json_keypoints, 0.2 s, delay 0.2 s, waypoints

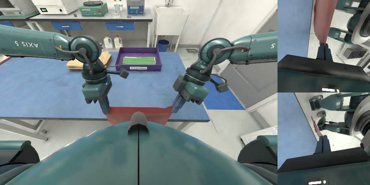R 275 -135 156, -33 30 -90, -94 0 34, 2. L 272 121 154, -33 -5 -94, -94 0 33, 2. Base. Head 0 52. Camera 105 0 469, 62 0 -78, 0 -100 0
{"right": {"points": [313.7, -171.3, 263.4, 285.0, -135.1, 152.1, 264.4, -135.2, 159.5]}, "left": {"points": [312.4, 127.4, 267.3, 262.1, 121.3, 158.0, 282.8, 121.2, 150.7]}, "base": [0.0, 0.0, 0.000], "head": [-0.001, 0.899]}

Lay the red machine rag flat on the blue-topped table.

{"right": {"points": [323.3, -172.1, 232.0, 298.7, -136.2, 119.7, 278.7, -136.2, 126.0]}, "left": {"points": [323.7, 127.2, 235.5, 278.0, 121.3, 124.3, 297.1, 121.2, 118.3]}, "base": [0.4, 0.0, 0.000], "head": [-0.004, 0.899]}
